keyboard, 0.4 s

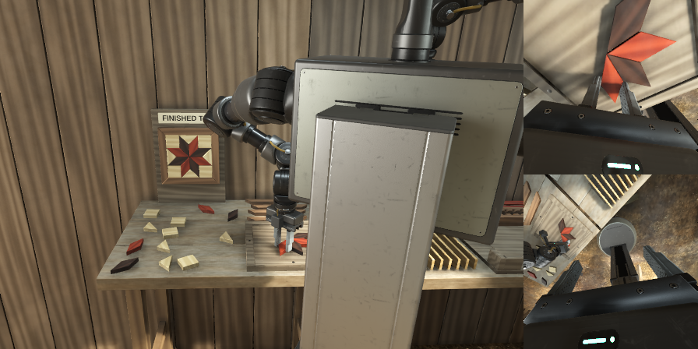R 368 201 924, 0 100 0, 89 0 -47, 110. L 79 620 1035, 0 100 0, 74 0 -67, 34. Base. Camera 654, 1 35 94, 100 -2 0

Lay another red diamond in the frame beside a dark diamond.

L> z15
